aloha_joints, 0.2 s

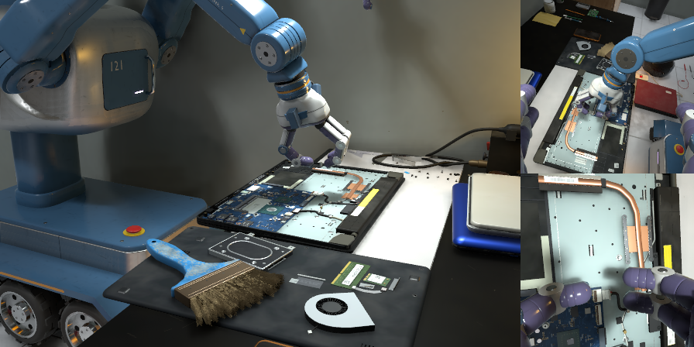R joints 137 -14 84 38 -40 -15, 647 -68 66, 24 28 -93, 97 -5 24, 26, tips 0 -22 129, 12 21 131, -12 21 131. L joints 150 2 66 54 -82 5, 614 52 365, 9 -82 -57, -98 -18 11, 126, tips 0 75 145, 12 -74 147, -12 -74 147. Torso joints 188. Camera 936 -958 349, -40 86 -31, 91 42 -1
[2.618, 0.037, 1.152, 0.940, -1.425, 0.081, 1.00, 0.000, 0.075, 0.145, 0.012, -0.074, 0.147, -0.012, -0.074, 0.147, 2.399, -0.237, 1.463, 0.656, -0.695, -0.267, 0.20, 0.000, -0.022, 0.129, 0.012, 0.021, 0.131, -0.012, 0.021, 0.131, 0.188]

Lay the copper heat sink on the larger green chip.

[2.618, 0.037, 1.152, 0.940, -1.425, 0.081, 1.00, 0.000, 0.075, 0.145, 0.012, -0.074, 0.147, -0.012, -0.074, 0.147, 2.357, -0.275, 1.386, 0.637, -0.631, -0.204, 0.20, 0.000, -0.022, 0.130, 0.012, 0.021, 0.131, -0.012, 0.020, 0.131, 0.188]
